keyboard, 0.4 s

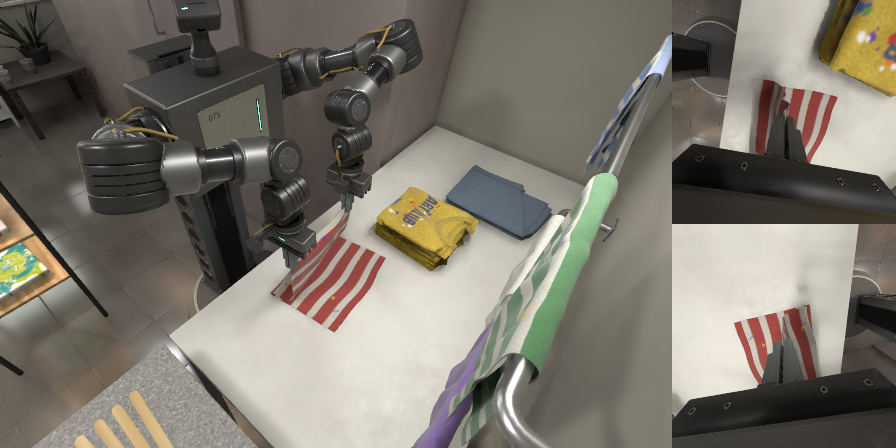R -77 661 511, 0 100 0, -84 0 54, 2. L 57 673 721, 0 100 -1, 84 -1 -55, 2. Base. Camera 1649, 3 72 70, 100 -4 0

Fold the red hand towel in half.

R> a34 r31 w22 x2 L> a32 r30 w21 x2
